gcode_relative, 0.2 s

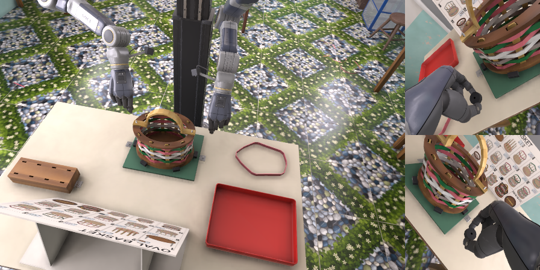R 322 -148 103, 0 0 -100, 94 34 0, 9, tips 16 30 124, 16 64 125, 7 45 62, -11 43 55, -22 42 51. L 321 157 65, 0 0 -100, -100 0 0, 9, tips 15 -30 124, 15 -64 125, 6 -45 63, -10 -43 56, -22 -42 51. Base. Camera 977 170 813, -63 -5 -77, -16 98 7

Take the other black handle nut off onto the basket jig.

T1 G91 G1 X-0.3 Y-0.2 Z-38.4 A0.0 B0.0 C0.0 S0.0
T2 G91 G1 X0.0 Y0.6 Z-25.3 A0.0 B0.0 C0.0 S0.0
